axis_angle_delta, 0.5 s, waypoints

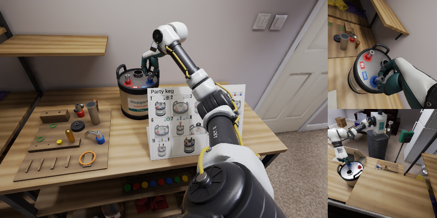R 487 -612 241, -1 0 -100, 100 -3 -1, 15, tips 15 32 124, 24 62 125, 6 63 125, -9 40 61, -21 39 56. Base. Head -56 38. Camera 82 -78 609, 38 -65 -65, -83 -56 7

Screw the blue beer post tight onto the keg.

position: 0.2 0.0 0.0; rotation: -0.01 -0.01 -1.00 55.7; gripper: 0.0; thumb: 0.1 0.7 -0.1; index: -0.1 -0.4 -0.1; middle: 0.0 -0.6 -0.2; ring: 0.0 0.1 -0.4; little: 0.0 0.2 -0.4
base: 0.0 0.0 0.0
